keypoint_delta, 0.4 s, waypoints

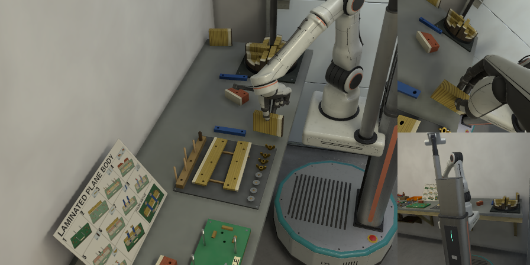R 179 1170 1353, 0 100 0, 40 0 92, 21, tips 22 46 176, 34 88 177, 9 88 178, -14 57 85, -30 58 77. Base. Camera 2164, -6 68 73, 100 9 0

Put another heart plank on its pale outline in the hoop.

R512429560507499514494500487t502517494i499492498m499491496r500501495l500501496 B500500500
